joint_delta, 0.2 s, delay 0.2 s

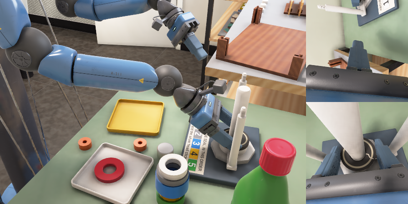R joints -15 15 67 -21 -31 -153, 680 -96 912, 80 2 -60, 3 -100 0, 72. L joints -1 -5 109 31 -57 53, 555 108 1021, 70 -45 -56, -47 30 -83, 0. Torso joints 806. Base. Camera 644 -693 1418, -23 78 -58, 96 28 -1

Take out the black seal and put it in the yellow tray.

R500482624547400442494 B500500500
